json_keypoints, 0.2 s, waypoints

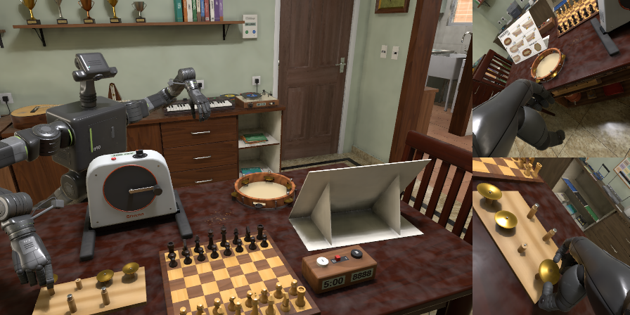R 473 -561 815, 0 0 -100, 94 -35 0, 24, tips 16 20 107, 17 73 107, 6 44 69, -10 41 62, -21 40 56. L 343 381 1011, 1 0 -100, -91 42 -1, 52, tips 15 -14 124, 21 -80 126, 4 -80 125, -13 -81 122, -28 -83 109. Base. Camera 1242 -926 1450, -43 82 -38, 89 46 -2
{"right": {"points": [473.2, -560.6, 935.3, 452.5, -553.0, 815.3, 493.4, -568.3, 815.3], "thumb": [16.5, 20.0, 106.6], "index": [16.5, 73.2, 107.3], "middle": [6.4, 44.0, 69.3], "ring": [-9.9, 40.6, 61.6], "little": [-21.1, 40.2, 55.7]}, "left": {"points": [342.4, 381.4, 1130.7, 310.6, 396.5, 1010.5, 375.4, 366.2, 1010.9], "thumb": [14.8, -13.5, 124.2], "index": [20.6, -80.0, 125.5], "middle": [4.3, -80.1, 125.0], "ring": [-12.8, -80.5, 121.8], "little": [-27.7, -82.8, 109.1]}, "base": [0.0, 0.0, 0.000]}

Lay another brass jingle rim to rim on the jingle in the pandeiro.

{"right": {"points": [478.0, -557.3, 972.2, 464.4, -552.5, 852.3, 491.1, -562.1, 852.2], "thumb": [16.4, 22.6, 105.8], "index": [17.4, 69.6, 105.8], "middle": [6.4, 44.0, 69.2], "ring": [-10.0, 40.6, 61.3], "little": [-20.7, 40.2, 55.7]}, "left": {"points": [342.4, 381.3, 1130.6, 310.5, 396.6, 1010.5, 375.5, 366.2, 1010.8], "thumb": [14.9, -13.3, 124.2], "index": [20.6, -80.2, 125.5], "ring": [-12.8, -80.7, 121.8], "little": [-27.6, -83.0, 109.0]}, "base": [0.0, 0.1, 0.000]}
